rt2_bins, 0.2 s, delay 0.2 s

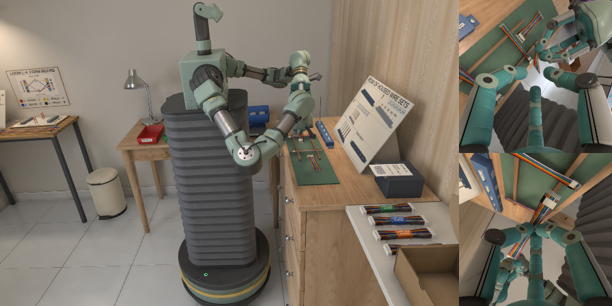R 414 -174 1064, 9 70 -71, -99 12 -1, 3, tips 0 -12 147, 7 5 147, -7 5 147. L 431 -83 1132, -8 -70 -71, -8 -70 71, 26, tips 0 21 146, 18 -11 147, -18 -11 146. Base. Camera 228 -1411 1588, -9 89 -45, 99 5 -9

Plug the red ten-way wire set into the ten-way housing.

0 128 128 128 128 128 128 255 128 128 128 128 128 128 128 128 128 128 120 120 129 128 127 206 128 128 128 128 128 128 128 128 128 128 128 128
